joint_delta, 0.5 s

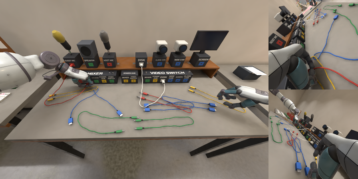R joints 126 101 -108 106 158 -46 -89, 566 -503 66, 30 40 -87, 52 69 50, 9, tips 24 37 133, 26 80 136, 9 54 93. L joints 120 68 -95 95 117 -55 -65, 736 355 22, 13 2 -99, -19 98 0, 0, tips 25 -48 132, 29 -68 134, 9 -55 79. Torso joints 327. Base. Head 0 45. Camera 247 0 479, 71 0 -71, 0 -100 0

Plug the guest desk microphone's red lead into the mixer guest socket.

R499497497497502501497501t500500500i500500500m500500500 L501470498450514493485500t502487493i502513493m500500499 T502 B500500500
